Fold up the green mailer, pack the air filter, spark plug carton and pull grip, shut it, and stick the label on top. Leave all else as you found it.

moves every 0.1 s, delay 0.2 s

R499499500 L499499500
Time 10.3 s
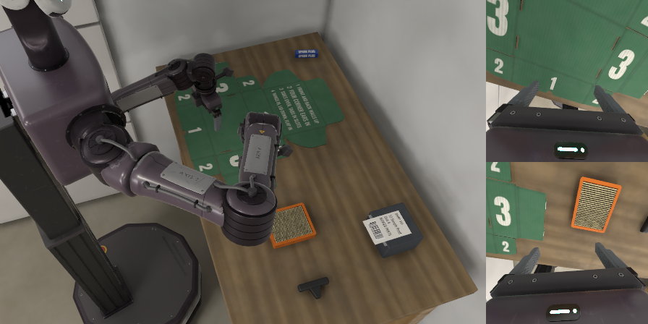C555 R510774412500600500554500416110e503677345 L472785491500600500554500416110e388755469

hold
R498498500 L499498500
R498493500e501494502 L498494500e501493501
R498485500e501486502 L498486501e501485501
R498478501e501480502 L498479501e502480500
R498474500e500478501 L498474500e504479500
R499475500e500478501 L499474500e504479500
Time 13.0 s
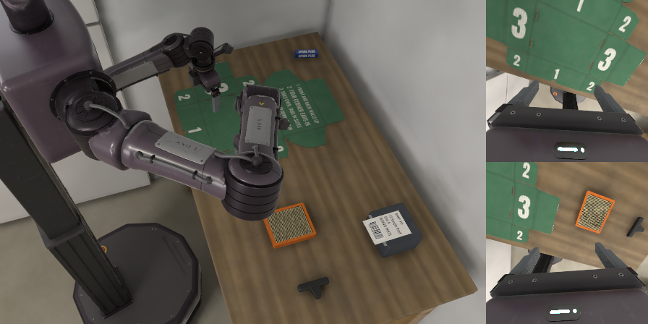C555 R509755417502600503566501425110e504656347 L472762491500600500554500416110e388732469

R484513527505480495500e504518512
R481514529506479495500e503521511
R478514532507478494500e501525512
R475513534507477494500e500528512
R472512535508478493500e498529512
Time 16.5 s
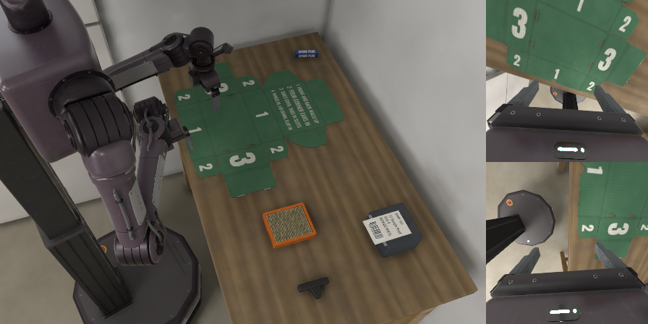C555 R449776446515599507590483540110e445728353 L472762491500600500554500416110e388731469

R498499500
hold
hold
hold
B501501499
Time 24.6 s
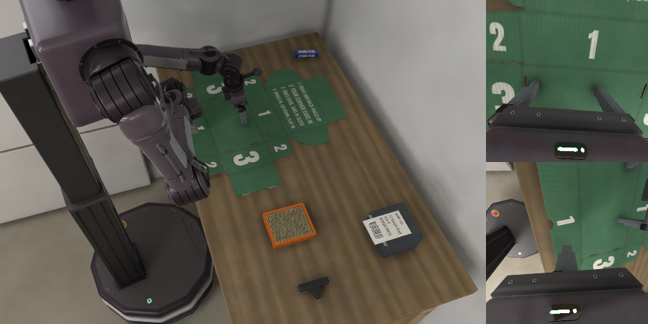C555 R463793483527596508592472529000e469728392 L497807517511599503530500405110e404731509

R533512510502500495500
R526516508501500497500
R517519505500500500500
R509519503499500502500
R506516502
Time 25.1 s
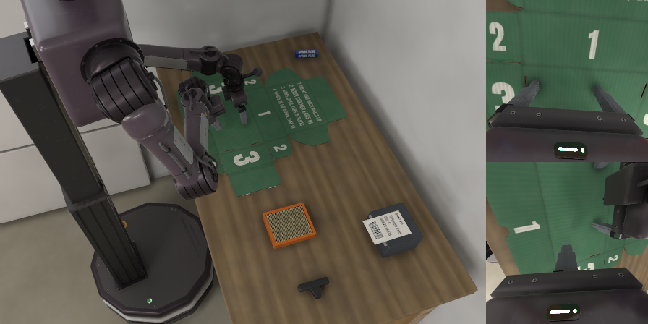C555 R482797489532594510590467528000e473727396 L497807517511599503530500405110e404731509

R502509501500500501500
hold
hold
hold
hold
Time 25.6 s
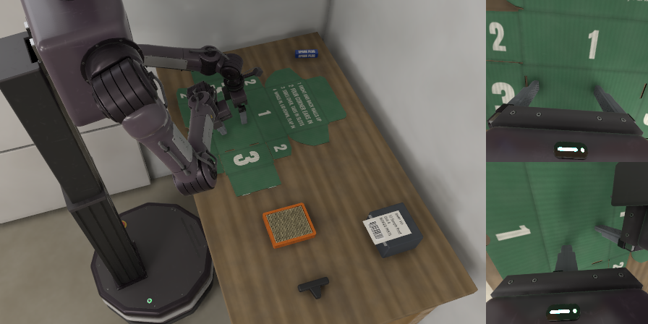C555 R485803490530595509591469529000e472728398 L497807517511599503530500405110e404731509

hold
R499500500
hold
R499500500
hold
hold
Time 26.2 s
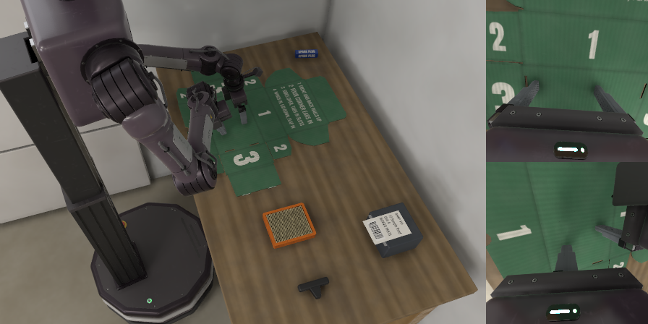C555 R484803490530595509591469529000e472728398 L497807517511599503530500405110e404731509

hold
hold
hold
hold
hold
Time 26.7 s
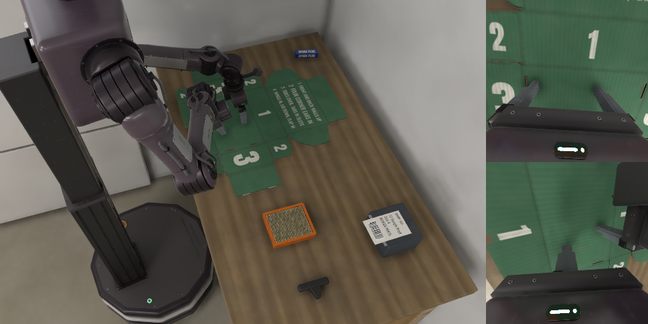C555 R484803490530595509591469529000e472728398 L497807517511599503530500405110e404731509

hold
hold
hold
hold
hold
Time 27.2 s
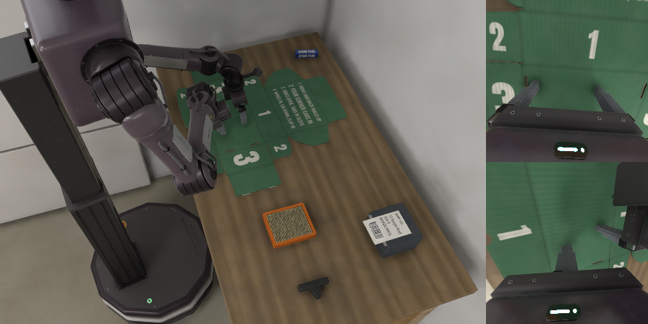C555 R484803490530595509591469529000e472728398 L497807517511599503530500405110e404731509

hold
hold
hold
hold
hold
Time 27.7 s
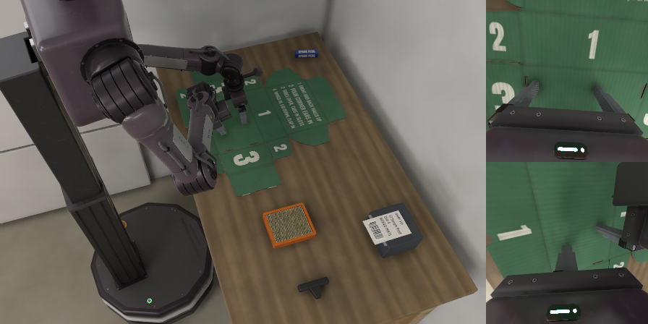C555 R484803490530595509591469529000e472728398 L497807517511599503530500405110e404731509

hold
hold
hold
hold
hold
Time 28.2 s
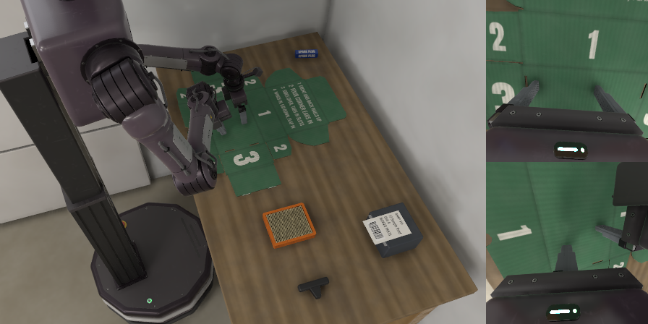C555 R484803490530595509591469529000e472728398 L497807517511599503530500405110e404731509

hold
hold
hold
hold
hold
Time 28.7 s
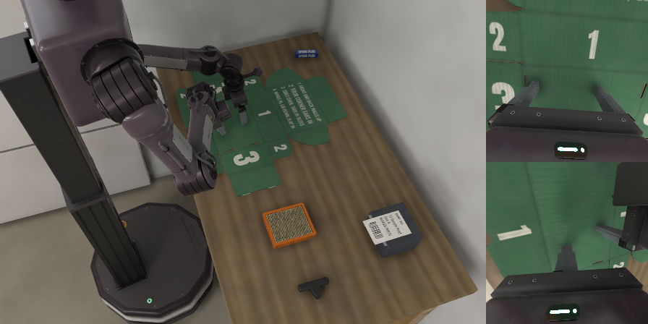C555 R484803490530595509591469529000e472728398 L497807517511599503530500405110e404731509

hold
hold
hold
hold
hold
hold
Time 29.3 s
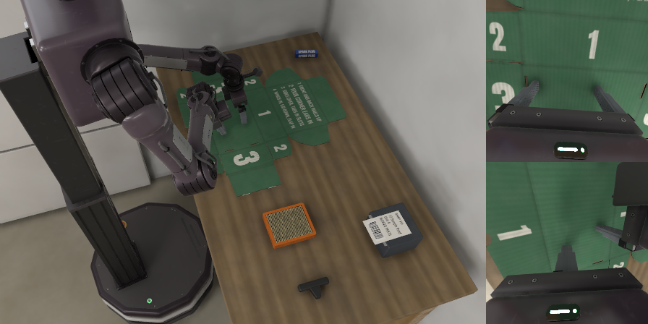C555 R484803490530595509591469529000e472728398 L497807517511599503530500405110e404731509

hold
hold
hold
hold
hold
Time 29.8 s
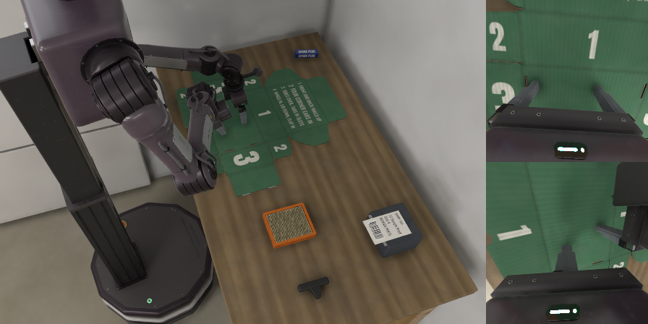C555 R484803490530595509591469529000e472728398 L497807517511599503530500405110e404731509

hold
hold
hold
hold
hold
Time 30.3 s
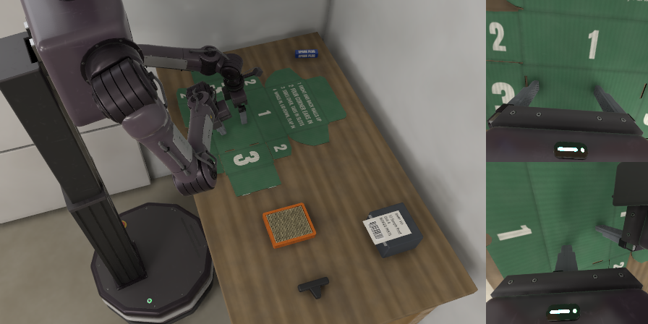C555 R484803490530595509591469529000e472728398 L497807517511599503530500405110e404731509

hold
hold
hold
hold
hold
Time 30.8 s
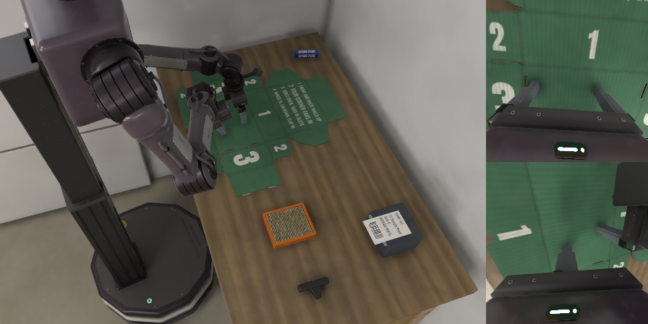C555 R484803490530595509591469529000e472728398 L497807517511599503530500405110e404731509

hold
hold
hold
hold
hold
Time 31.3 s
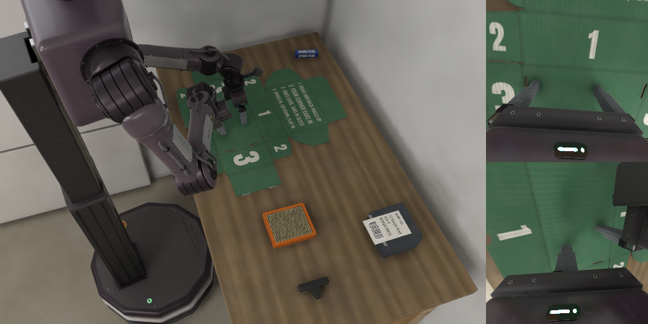C555 R484803490530595509591469529000e472728398 L497807517511599503530500405110e404731509

hold
hold
hold
hold
hold
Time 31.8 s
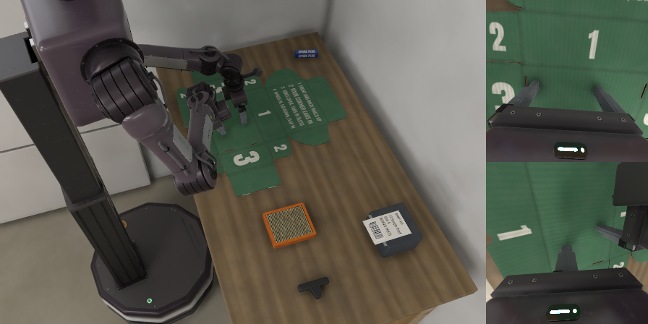C555 R484803490530595509591469529000e472728398 L497807517511599503530500405110e404731509

hold
hold
hold
hold
hold
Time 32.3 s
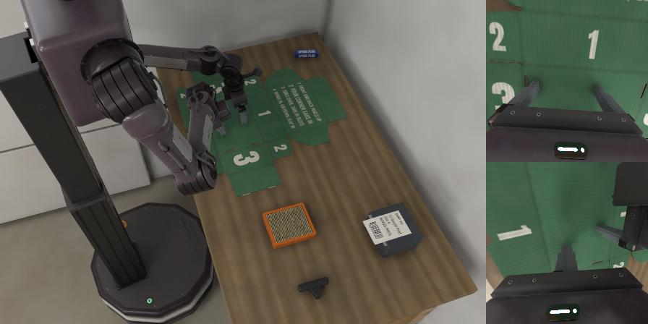C555 R484803490530595509591469529000e472728398 L497807517511599503530500405110e404731509

hold
hold
hold
hold
hold
hold
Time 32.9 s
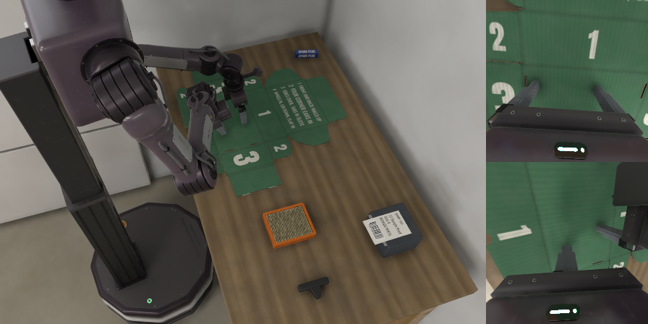C555 R484803490530595509591469529000e472728398 L497807517511599503530500405110e404731509

hold
hold
hold
hold
hold
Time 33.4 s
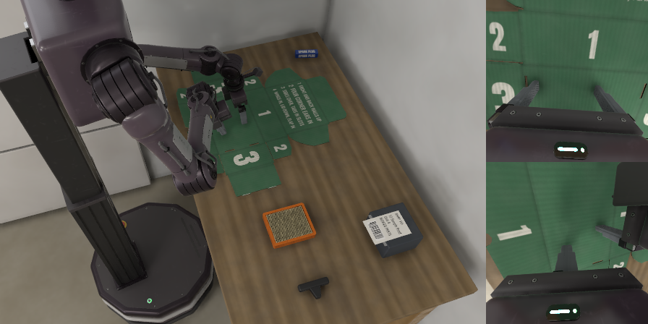C555 R484803490530595509591469529000e472728398 L497807517511599503530500405110e404731509

hold
hold
hold
hold
hold
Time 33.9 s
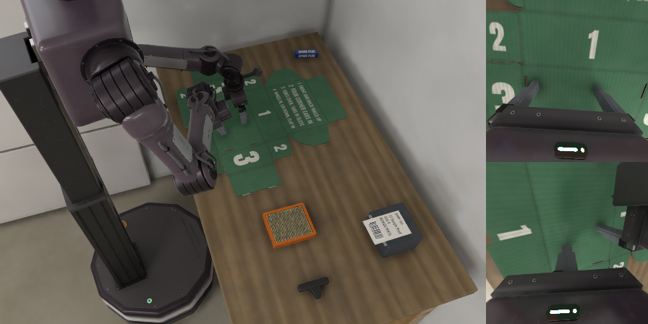C555 R484803490530595509591469529000e472728398 L497807517511599503530500405110e404731509

hold
hold
hold
hold
hold
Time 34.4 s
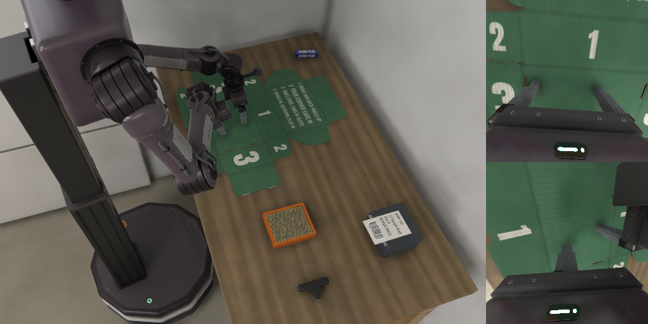C555 R484803490530595509591469529000e472728398 L497807517511599503530500405110e404731509

hold
hold
hold
hold
hold
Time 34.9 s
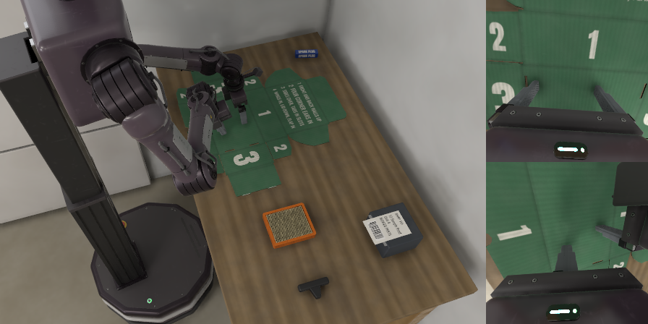C555 R484803490530595509591469529000e472728398 L497807517511599503530500405110e404731509

hold
hold
hold
hold
hold
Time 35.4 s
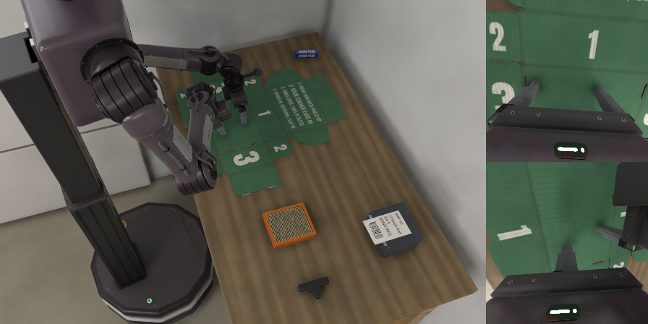C555 R484803490530595509591469529000e472728398 L497807517511599503530500405110e404731509

hold
hold
hold
hold
hold
hold
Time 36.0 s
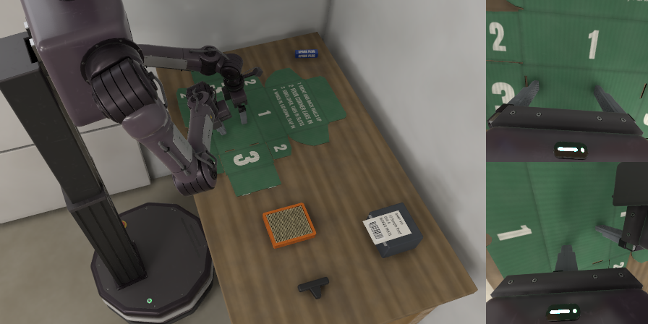C555 R484803490530595509591469529000e472728398 L497807517511599503530500405110e404731509

hold
hold
hold
hold
hold
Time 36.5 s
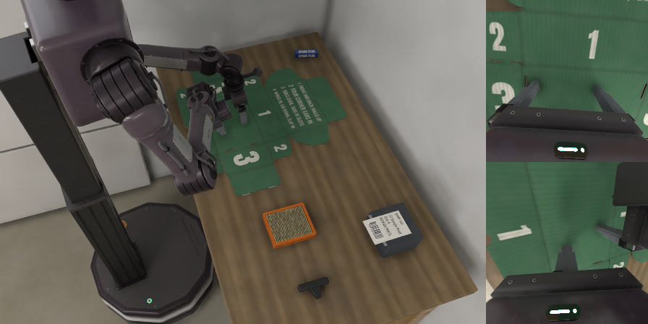C555 R484803490530595509591469529000e472728398 L497807517511599503530500405110e404731509

hold
R478495493500499501500
R457490486499499503500
R448490482499499503500
R449493483499499503500
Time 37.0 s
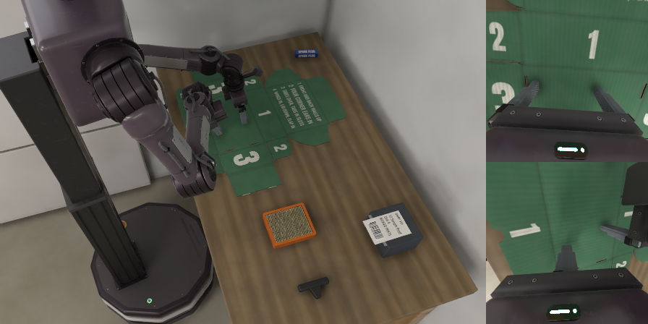C555 R478802488528595510591470530000e472728397 L497807517511599503530500405110e404731509

R449497483498499503500
R452502484498500503500
R469511490
R489517497
R503515501
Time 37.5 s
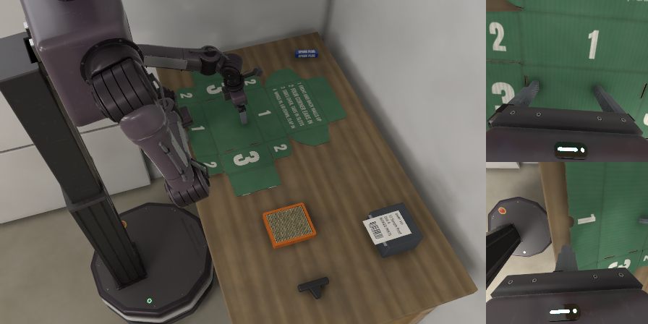C555 R451800479523597508592476531000e469729391 L497807517511599503530500405110e404731509

R508509503
R511504504
R512500504
R510493504501500499500
R509486504501500498500
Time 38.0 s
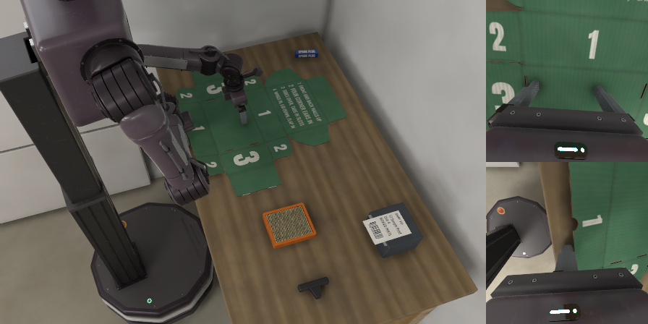C555 R454806480523597507592476531000e468729393 L497807517511599503530500405110e404731509

R513481505501500497500
R517480506501500497500
R521480507501500497500
R525482508
R529485510501500498500
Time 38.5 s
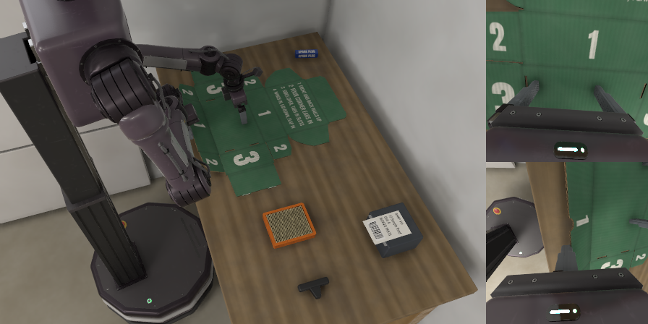C555 R458797481526596508591473531000e469728392 L497807517512599503530500405110e404731509

R533490511
R537496512
R538503512501500498500
R535510511501500496500
R530516509501500496500
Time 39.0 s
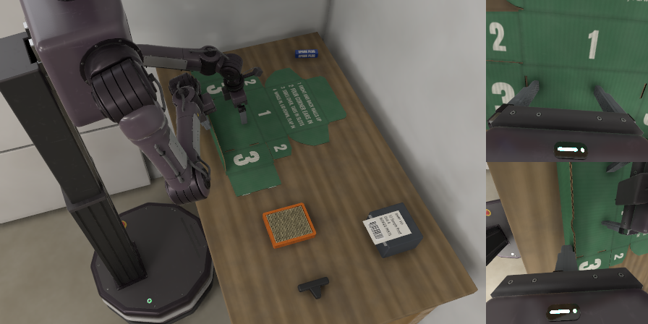C555 R474791487527596509591471531000e469729392 L497807517511599503530500405110e404731509

R521519506
R513519504500500500500
R508519502499500502500
R507522501
R505521501
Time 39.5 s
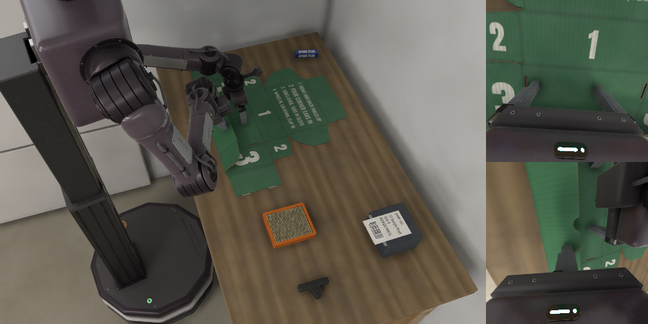C555 R485798490531595511590468530000e473727397 L497807517511599503530500405110e404731509

hold
hold
hold
hold
hold
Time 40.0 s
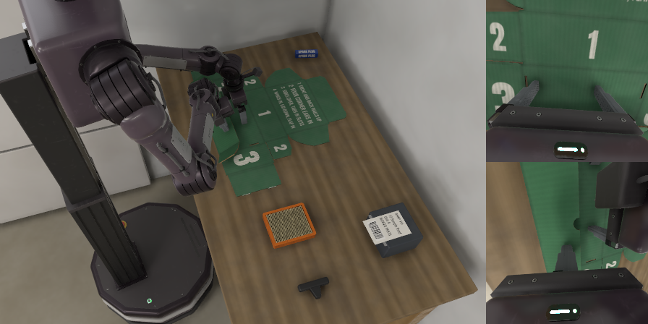C555 R487800491531595510590467530000e473727398 L497807517512599504530500405110e404731509

R500512499
hold
hold
hold
hold
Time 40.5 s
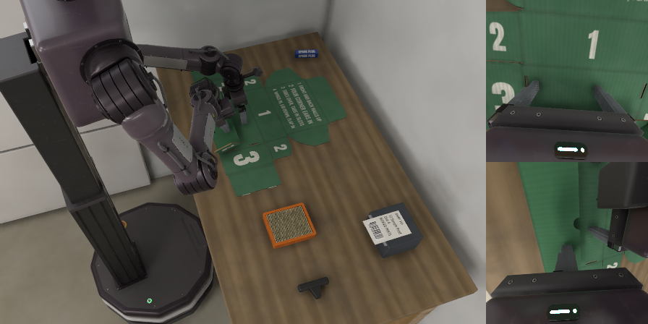C555 R487802491531595510590468530000e473727399 L497807517511599503530500405110e404732509

hold
R492497497
R487488495
R485482495500500500500
R488482496
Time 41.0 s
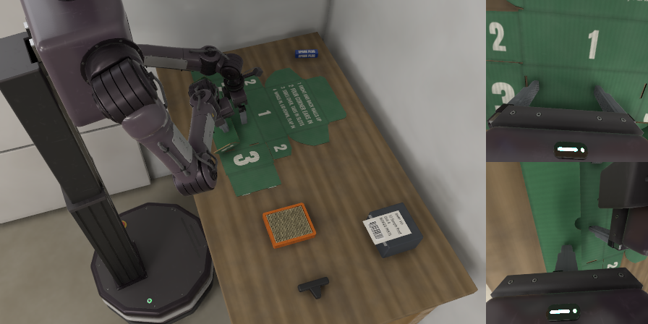C555 R486800491530595510590468530000e472728398 L497807517511599503530500405110e404732509

R501496500
R514512504499500501500
R514518504
R508517502500500501500
R505516501
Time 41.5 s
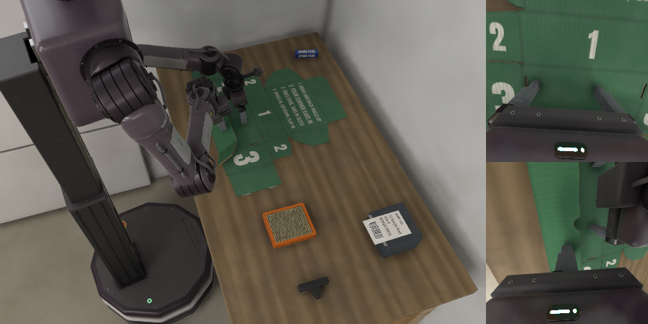C555 R486798490529595510590469531000e471728397 L497807517511599503530500405110e404732509

R504519501
R503517501
R499509499500501500500
R491495493501504501500
R481479485502508502500
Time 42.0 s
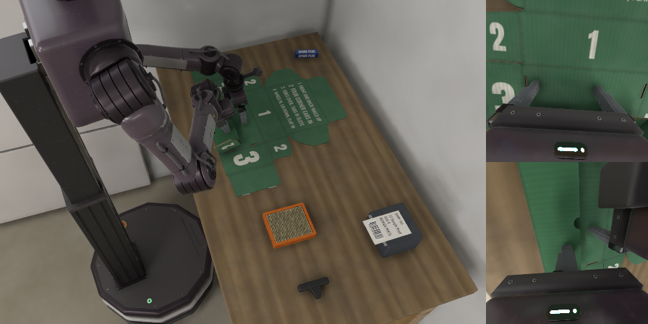C555 R488802491530595510590469530000e472728399 L497807517511599503530500405110e404731509

R475468481503510502500
R474465479503512502500
R471471475503514503500
R468479471503515505500
R468487468502516506500
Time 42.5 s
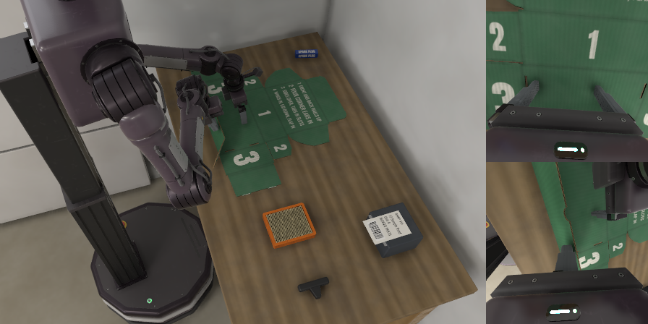C555 R477789483529595510595470513000e470728389 L497807517511599503530500405110e404732509

R472495468502516507500
R482508472501516507500
R493519476500516508500
R502525479500516508500
R509525481500516508500
